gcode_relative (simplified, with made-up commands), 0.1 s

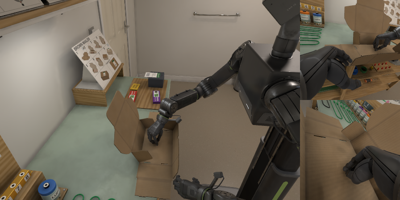R 469 -8 863, -3 14 -99, 68 72 8, 0, tips 11 36 100, 20 40 105, 2 39 102, -10 39 101, -23 44 92. L 326 204 902, 3 -79 -62, -100 -3 0, 48, tips 13 -9 105, 18 -70 105, 3 -69 105, -10 -69 103, -23 -71 92. Base. Camera 405 683 1599, 11 -82 -56, -99 -13 -1

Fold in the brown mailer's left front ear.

T2 G91 G1 X2.7 Y-10.0 Z0.0 A0.0 B0.0 C0.0 S48.1
